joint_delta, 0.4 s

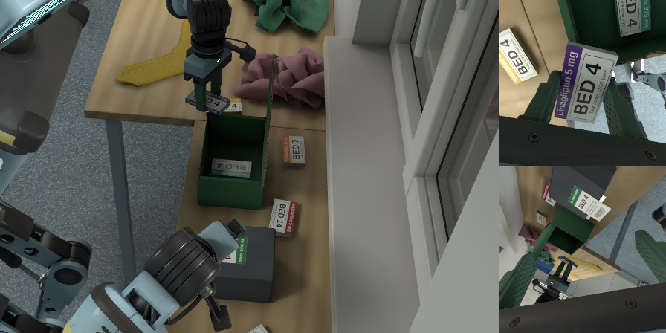R joints 85 63 -30 114 111 -84 97, 465 -246 236, 11 67 -73, -72 -45 -53, 110. L joints 122 59 -87 125 92 -90 39, 429 242 124, 2 -5 -100, -47 -88 3, 47. Torso joints 342. Base. Camera 499 -869 1070, 2 70 -72, 100 4 6

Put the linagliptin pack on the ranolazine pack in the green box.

R499500500501500501500500 L494327492361486482740496 B500500500
